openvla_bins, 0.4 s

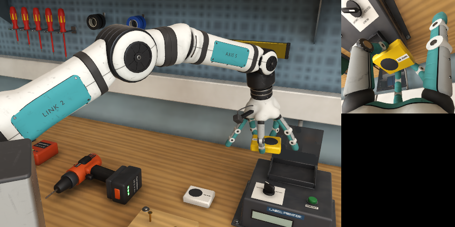R 279 80 985, 16 88 45, 30 -48 82, 69, tips 0 -47 147, 100 -33 140, 24 32 146, -24 33 146, -89 -29 145. Camera 629, 0 -93 -37

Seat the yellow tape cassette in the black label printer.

175 156 114 129 139 133 89 128 131 126 128 128 128 126 128 128 131 125 126 128 128 128
